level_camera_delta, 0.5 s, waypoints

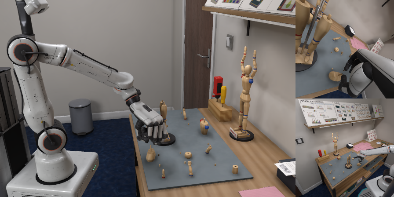R -6 616 1065, -7 99 -15, 89 -1 -45, 8, tips 25 46 155, 25 88 156, 9 62 106, -14 57 94, -30 55 84. Camera 697, -1 35 94, 100 3 0

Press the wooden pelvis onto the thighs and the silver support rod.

R500528501499501501499t500500500i500500500m499500500r500500500l500500500
